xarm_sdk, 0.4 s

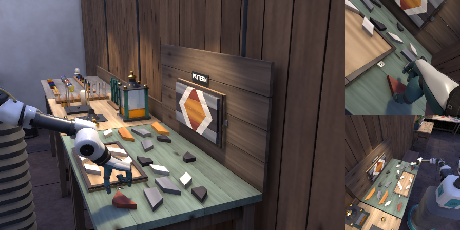R 363 -620 53, 3 1 -100, 100 8 3, 42, tips 15 8 124, 15 86 125, 7 43 74, -10 40 66, -22 39 60. Base. Camera -41 -1665 622, 49 83 -27, 86 -52 -1
arm.set_servo_cartesian([363.0, -620.4, 53.0, 178.4, -0.4, 94.6])
arm.set_gripper_position(374)
arm.move_thumb(14.7, 7.5, 124.0)
arm.move_index(14.9, 86.2, 125.1)
arm.move_middle(6.6, 43.4, 74.0)
arm.move_ring(-10.0, 40.2, 65.7)
arm.move_little(-21.6, 38.7, 59.7)
base.move(0.0, 0.0, 0.0)

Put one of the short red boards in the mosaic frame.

arm.set_servo_cartesian([357.8, -647.3, 39.1, 178.3, -0.6, 97.2])
arm.set_gripper_position(376)
arm.move_thumb(14.6, 7.0, 124.0)
arm.move_index(14.9, 86.9, 125.1)
arm.move_middle(6.6, 43.3, 73.7)
arm.move_ring(-10.1, 40.1, 65.7)
arm.move_little(-21.4, 38.7, 59.7)
base.move(-0.1, -0.1, 0.0)
